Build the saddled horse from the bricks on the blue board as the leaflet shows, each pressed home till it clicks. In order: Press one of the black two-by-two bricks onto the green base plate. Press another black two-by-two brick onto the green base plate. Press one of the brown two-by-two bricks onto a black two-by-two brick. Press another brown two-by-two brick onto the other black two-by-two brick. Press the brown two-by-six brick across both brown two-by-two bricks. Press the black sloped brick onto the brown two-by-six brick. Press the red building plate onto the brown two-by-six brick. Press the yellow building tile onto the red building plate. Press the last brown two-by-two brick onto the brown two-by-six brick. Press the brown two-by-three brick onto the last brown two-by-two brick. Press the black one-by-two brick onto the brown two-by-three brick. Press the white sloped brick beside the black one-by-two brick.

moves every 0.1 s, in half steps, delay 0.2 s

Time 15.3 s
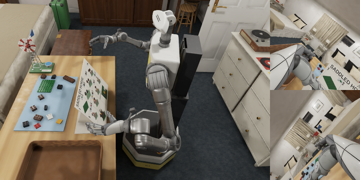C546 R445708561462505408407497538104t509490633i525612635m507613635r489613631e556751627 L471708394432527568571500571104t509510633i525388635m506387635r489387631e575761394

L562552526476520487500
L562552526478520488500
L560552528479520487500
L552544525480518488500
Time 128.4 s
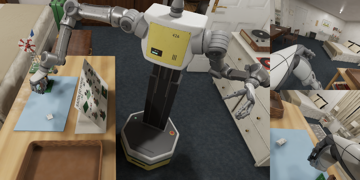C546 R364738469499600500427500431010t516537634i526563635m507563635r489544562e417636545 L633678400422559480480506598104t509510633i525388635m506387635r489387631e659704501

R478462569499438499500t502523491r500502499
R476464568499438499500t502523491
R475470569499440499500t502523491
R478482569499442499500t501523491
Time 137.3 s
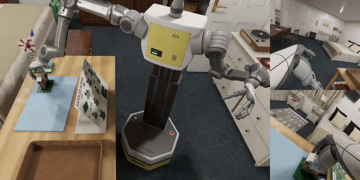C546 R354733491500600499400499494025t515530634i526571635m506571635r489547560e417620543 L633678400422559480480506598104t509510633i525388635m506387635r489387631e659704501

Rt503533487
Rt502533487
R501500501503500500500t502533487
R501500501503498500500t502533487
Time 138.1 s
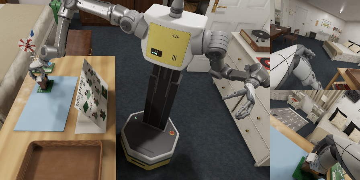C546 R354734491499600500400499493025t515530634i526571635m506571635r489547560e417621543 L633678400422559480480506598104t509510633i525388635m506387635r489387631e659704501

R501504501t502533487
R503506500t502533487
R503510500t502533487
R503514500t502533487
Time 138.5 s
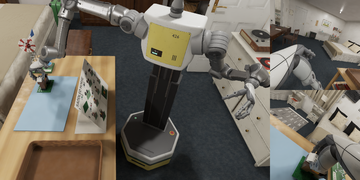C546 R354736491499600500400499493025t515530634i526571635m506571635r489547560e417622544 L633678400422559480480506598104t509510633i525388635m506387635r489387631e659704501

R503518500t502533487m500484494
R503518500t502533488
R503518500t502533488
Rt502533488
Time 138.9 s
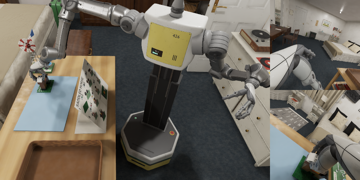C546 R354737491499600500400499493025t515530634i526571635m507571635r489547560e417624544 L634678400422559480480506598104t509510633i525388635m506387635r489387631e659704501

R503512500t504533487i497483495
R503506500t504533487
Rt503533487
R503506500t503533487
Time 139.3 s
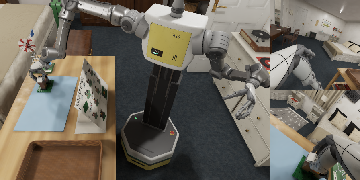C546 R354737491499600500400499493025t515530634i525571635m507571635r489547560e417624544 L634678400422559480480506598104t509510633i525388635m506387635r489387631e659704501

Rt503533487
Rt503533487
Rt502525491i499487496m499487495
Rt501509498i500496499m500496499
R503504500t500499500i500501500m501500500
R503502500m500501500
Ri499501500
R503498500t500499500m500501500
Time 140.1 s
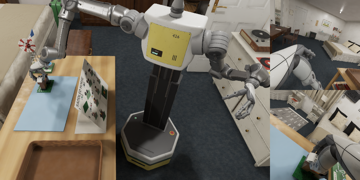C546 R354737491499600500400499493028t515529634i526573635m507573635r489547560e417624544 L634678400422559480480506598104t509510633i525388635m506387635r489387631e659704501

R503492500t500498500i500503500m500503500
R503472500t499493500i500507500m500507500r500498503
R504452504500500503500t499491500i500509500m500509500r500497507
R517444523501494510500t498490500i500510500m500510500r500497507
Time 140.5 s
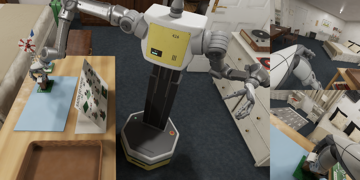C546 R354737491499600500400499493032t515527634i525575635m507575635r489547560e417624544 L633678400422559480480506598104t509510633i525388635m506387635r489387631e659704501

R529446541503486520500t498490500i501510500m500510500r500499506
R537462556504482524500t498490500i501511500m499510500r500500504
R542480560504482524500t498490500i500510500m499510500r500500503
R542490560504480524500i500506500
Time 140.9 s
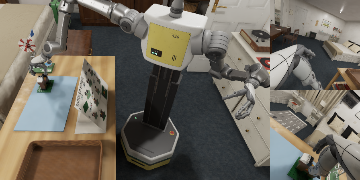C546 R356726496491600501401491488055t513515634i525587635m507587635r489544568e419610544 L633678400422559480480506598104t509510633i525388635m506387635r489387631e659704501

R540494559504480524500m500503500
R533494549504484521500r500500501
R526494536504490516500
R517496520503494509500
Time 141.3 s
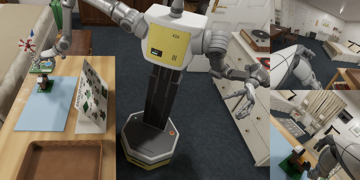C546 R364722509471596502407473474075t511506634i526596635m506596635r489544571e421601542 L633678400422559480480506598104t509510633i525388635m506387635r489387631e659704501

hold
hold
hold
hold
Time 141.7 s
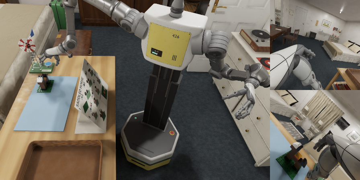C546 R367722514464593502411466468075t511505634i526596635m507596635r489544571e421601543 L633678400422559480480506598104t509510633i525388635m506387635r489387631e659704501

hold
R501498499
hold
R501498499
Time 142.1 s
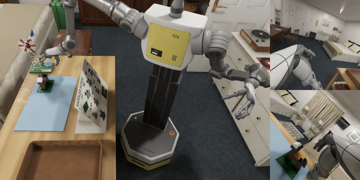C546 R367722514464593502411467468075t511505634i526596635m507596635r489544571e421601543 L633678400422559480480506598104t509510633i525388635m506387635r489387631e659704501

hold
hold
hold
hold
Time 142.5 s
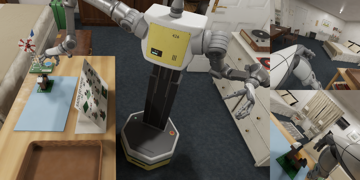C546 R367722514464593502411467468075t511505634i526596635m507596635r489544571e421601543 L633678400422559480480506598104t509510633i525388635m506387635r489387631e659704501

done
